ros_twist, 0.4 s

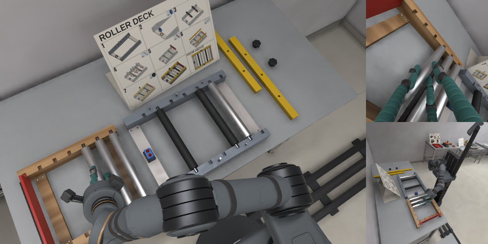R 522 361 909, 65 1 -76, 76 1 65, 40. Base. Camera 252 253 1783, 32 -23 -92, -49 -87 5

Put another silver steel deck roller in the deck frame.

twist: {linear: {x: 0.001, y: -0.003, z: 0.000}, angular: {x: 0.00, y: 0.00, z: 0.00}}
gripper: {position: 0.034}
cmd_vel: {linear: {x: 0.000, y: 0.000}, angular: {z: 0.000}}
